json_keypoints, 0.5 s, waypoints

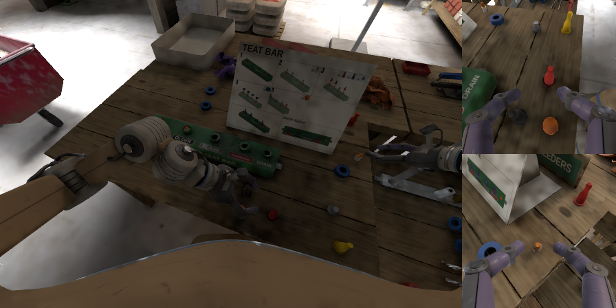R 400 -474 82, 63 30 -72, 44 -90 0, 38, tips 0 -28 146, 0 27 147. L 243 -65 92, -6 -73 -68, -100 8 0, 48, tips 0 33 146, 0 -32 147. Base. Head 0 57. Camera 90 -3 542, 54 0 -84, 0 -100 0
{"right": {"points": [324.4, -510.3, 167.7, 387.0, -448.0, 81.5, 412.3, -499.9, 81.7], "thumb": [0.0, -27.7, 145.9], "index": [0.0, 26.7, 147.0]}, "left": {"points": [249.6, 22.6, 173.6, 208.7, -62.2, 91.8, 276.6, -67.5, 91.8], "thumb": [0.0, 32.7, 146.1], "index": [0.0, -32.0, 146.6]}, "base": [0.0, 0.0, 0.000], "head": [0.001, 0.995]}

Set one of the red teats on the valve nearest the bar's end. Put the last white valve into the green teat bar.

{"right": {"points": [324.2, -510.2, 167.9, 386.6, -447.7, 81.7, 412.2, -499.9, 81.9], "thumb": [0.0, -27.8, 145.9], "index": [0.0, 26.9, 147.0]}, "left": {"points": [231.0, -14.7, 162.0, 184.6, -97.7, 81.2, 252.4, -107.5, 81.3], "thumb": [0.0, 33.0, 146.1], "index": [0.0, -32.2, 146.7]}, "base": [-0.1, -0.2, 0.000], "head": [0.000, 0.994]}
